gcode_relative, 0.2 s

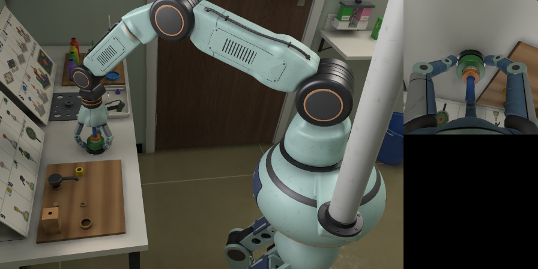R 596 -89 33, 0 -1 -100, -23 97 -1, 59, tips 0 -38 147, 32 18 146, -32 19 146. Base. Camera 142 754 835, 10 -77 -63, -97 -21 10

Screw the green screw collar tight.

G91 G1 X0.0 Y0.0 Z0.0 A0.0 B0.0 C20.4 S58.5
